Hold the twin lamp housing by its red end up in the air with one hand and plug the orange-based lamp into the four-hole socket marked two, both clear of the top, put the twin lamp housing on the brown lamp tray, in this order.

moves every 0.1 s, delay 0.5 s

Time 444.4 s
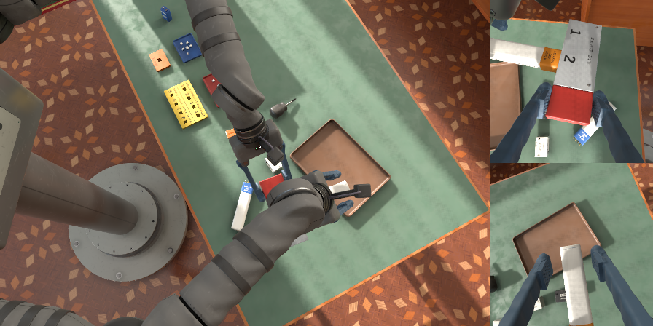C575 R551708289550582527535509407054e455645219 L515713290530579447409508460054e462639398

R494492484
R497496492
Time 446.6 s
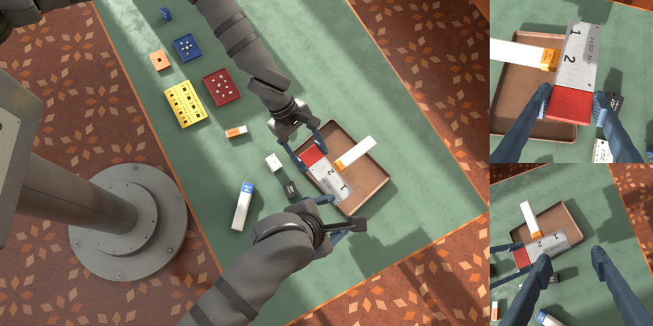C575 R544697274550582527535509407054e449637201 L544740317548575454424510436054e459655401

hold
hold
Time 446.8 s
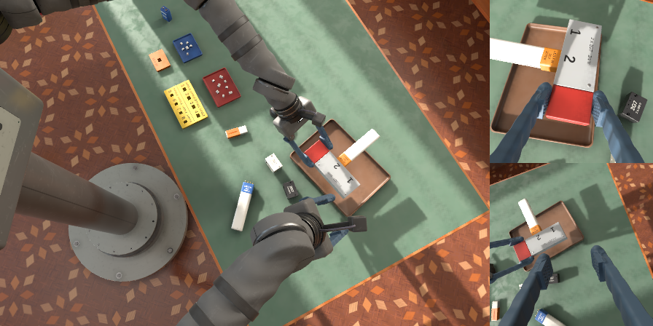C575 R544697274550582527535509407054e449637201 L549746321551574456427510432054e459659399

L500500500
hold
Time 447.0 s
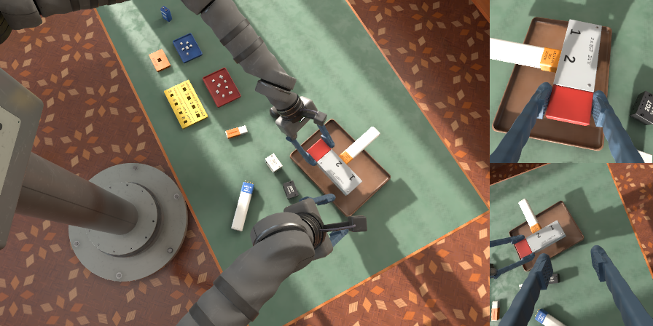C575 R544697274550582527535509407054e449637201 L550750323552574457428511431054e459661397

hold
L500502500
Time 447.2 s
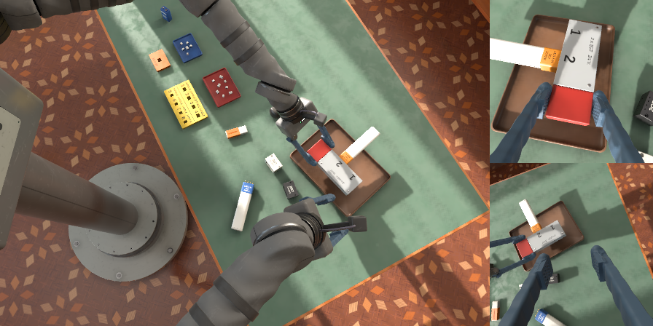C575 R544697274550582527535509407054e449637201 L551751323553574458429511431054e459663397

L500506500499500499500
L500510500
L500513500
L500513500499500499500
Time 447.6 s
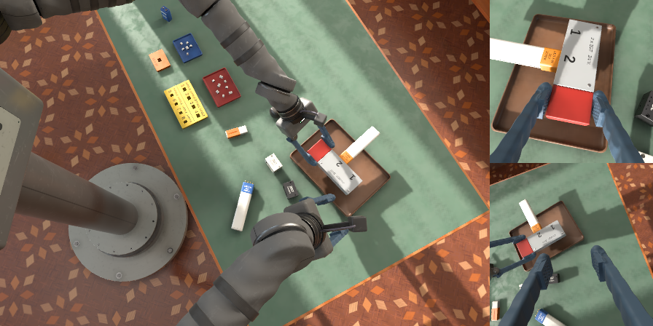C575 R544697274550582527535509407054e449637201 L551751323553574458429511430054e459663396

L500513500
L501510500
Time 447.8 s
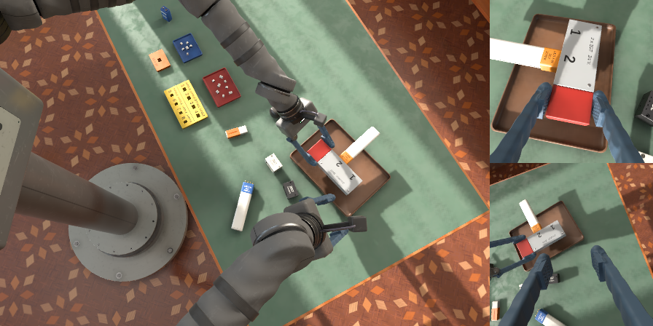C575 R544697274550582527535509407054e449637201 L551751323553574458429511430054e459663396

L501507500500500499500
hold
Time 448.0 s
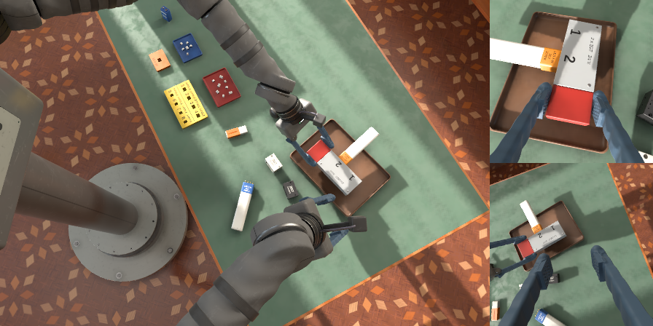C575 R544697274550582527535509407054e449637201 L551753323553573457429511430054e459664396

L500502501
hold
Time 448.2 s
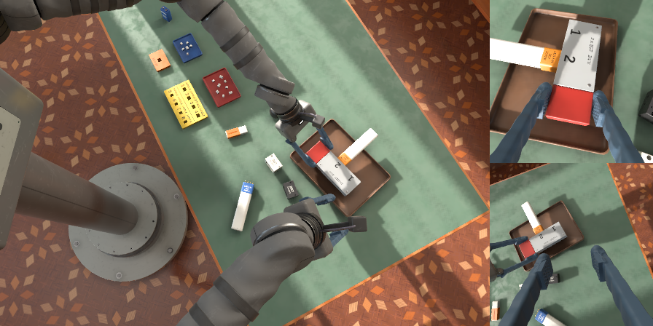C575 R544697274550582527535509407054e449637201 L551755323553573457429511430054e459666395

L500500500
hold
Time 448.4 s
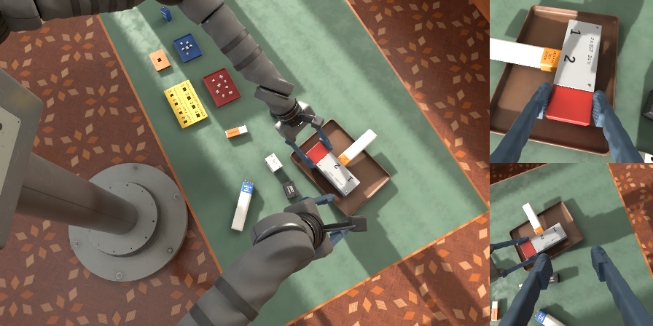C575 R544697274550582527535509407054e449637201 L551757323553573457429511430054e459667395

L500500500
L500500500500500500513
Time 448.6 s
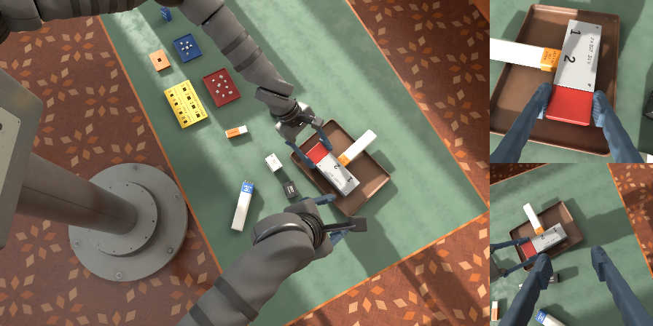C575 R544697274550582527535509407054e449637201 L551758323554573457429511430054e459668394

hold
L500500500
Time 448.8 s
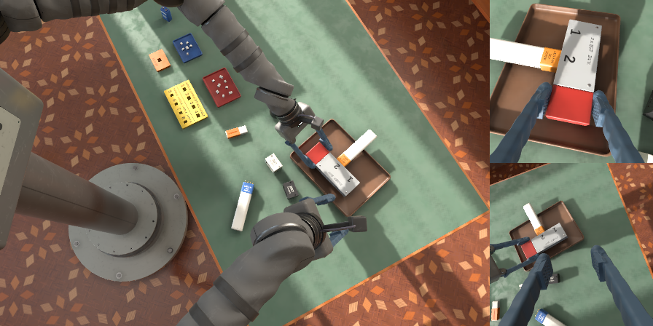C575 R544697274550582527535509407054e449637201 L551758323554573457429511430054e459668394

hold
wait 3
L499498501
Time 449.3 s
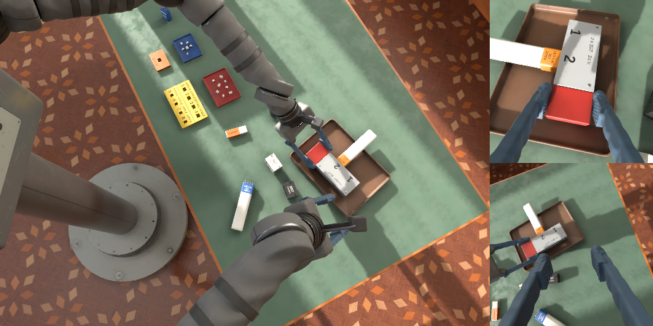C575 R544697274550582527535509407054e449637201 L551758323554573457429511430054e459668394

L498494502
L496487503
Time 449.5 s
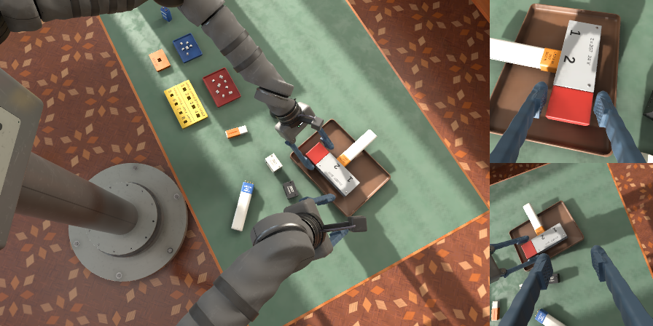C575 R544697274550582527535509407054e449637201 L551758323554573457429511430067e459668394

L494480505
L490474507
L487470510
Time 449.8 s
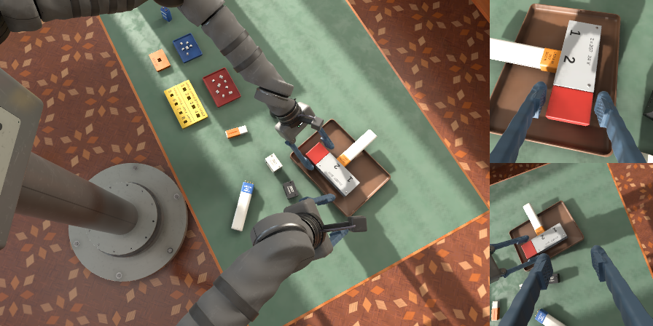C575 R544697274550582527535509407054e449637201 L551758323554573457429511430067e459668394

L482467514
L478464517
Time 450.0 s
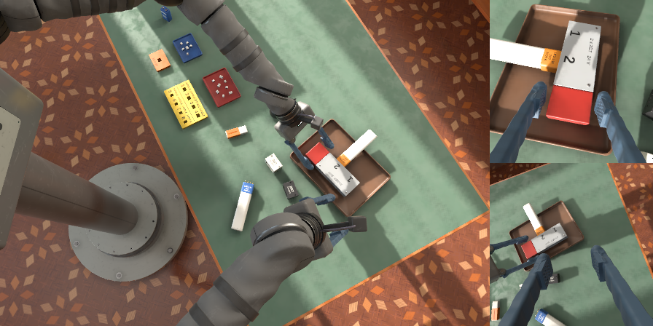C575 R544697274550582527535509407054e449637201 L551757323554572457429512430067e458667395

L476463519e483475535
L475464519
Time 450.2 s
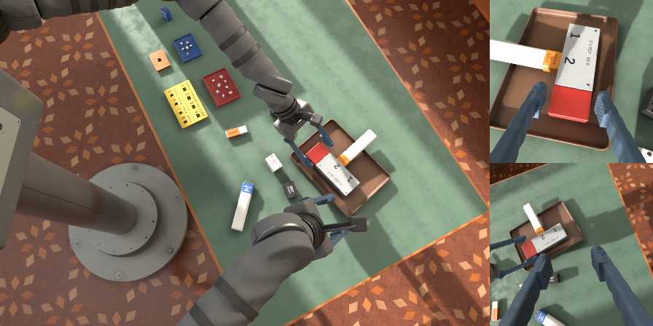C575 R544697274550582527535509407054e449637201 L550754324554572457429511430067e458666397

L478471517
L483479512
